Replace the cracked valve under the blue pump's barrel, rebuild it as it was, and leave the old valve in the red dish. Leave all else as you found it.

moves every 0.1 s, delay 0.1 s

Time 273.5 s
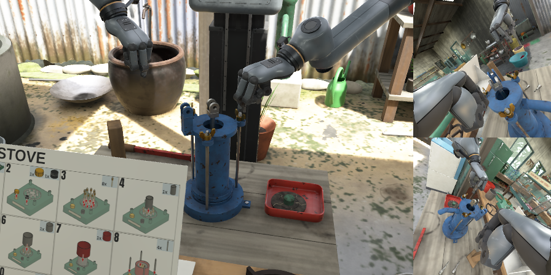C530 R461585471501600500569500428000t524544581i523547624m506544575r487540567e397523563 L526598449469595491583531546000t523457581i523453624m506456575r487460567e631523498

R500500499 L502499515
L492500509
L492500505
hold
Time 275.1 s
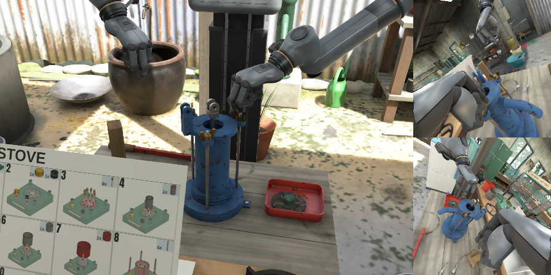C530 R461585471501600500569500428000t524544581i523547624m506544575r487540567e397523563 L522605461469595492584531545000t523456581i524447626m506456575r487460567e633531501

L511501503i499509497
L512501501i499513496
L513501499i499516495
R503499500 L514501498i498519494
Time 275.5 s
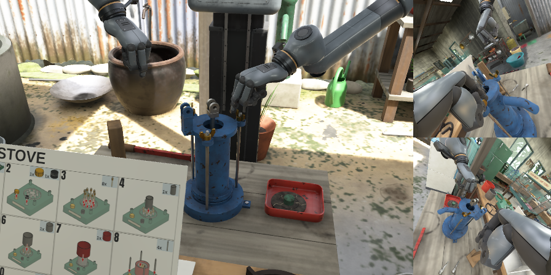C530 R460585471501600500569499428000t524544581i523547624m506544575r487540567e397523563 L524605462469595492584531545000t523456581i525440627m506456575r487460567e635531503

L512501497i498521493
Li498523492
Li498524491
L510501497i498526491
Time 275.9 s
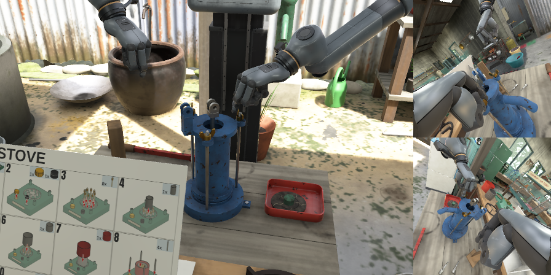C530 R460585471501600500569499427000t524544581i523547624m506544575r487540567e397523563 L525605462469595492584531545000t523456581i525440627m506456575r487460567e636531504

R504500500 Li498527490
R508501499498504499500 L504500496i498528489
R513503498496508498500 L499498496i498528489
R517505497495512497500 L500489497i498526489
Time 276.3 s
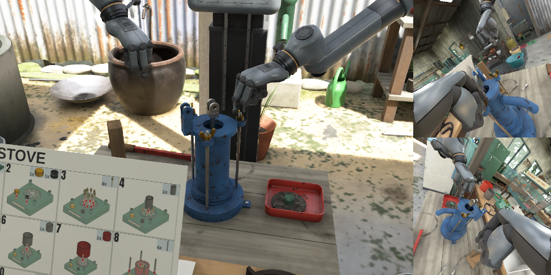C530 R462585470502600498566497425000t524544581i523547624m506544575r487540567e397524563 L524605461469595492584531545000t523456581i524447626m506456575r487460567e635531504

R520507497494514497500 L504478497500500499500i498523489
R519505498494513497500 L512474494500502495500
R517504498494512497500 L516477492501504493500i499507497
R512506498495511497500 L516480488502505491500i500499501
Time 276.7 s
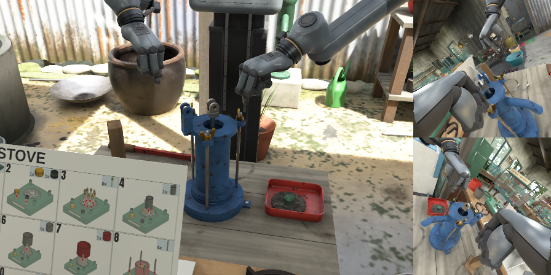C530 R470588469505599489551488415000t524544581i523547624m506544575r487540567e397532563 L527597459473596492586527544000t523458581i523461620m506456575r487460567e634521502

R511506497495511497500 L516483486502505490500i500495502
R512505497495511497500 L519484485502505490500i500497501
R514505497494511497500 L521485485502505490500i500498501e481456500
R517506497494513497500 L522484485502505490500e482464501
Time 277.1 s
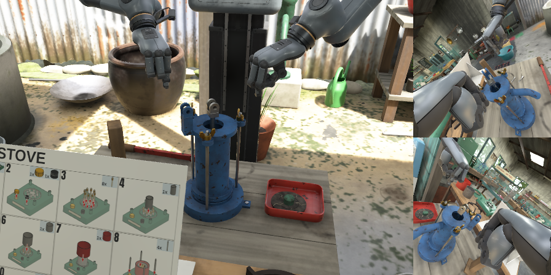C530 R475590467507598481535480408000t524544581i523547624m506544575r487540567e399546563 L535590453486599497592515538000t523458581i523455623m506456575r487460567e628499501

R519507496493515496500 L521486486502504490500i500498501e485473502
R520507495493515496500 L517489488502503491500e490483501
R520506495493514496500 L512493493502502494500e495491501
R517505496494512497500 L507496496501501497500e498496500
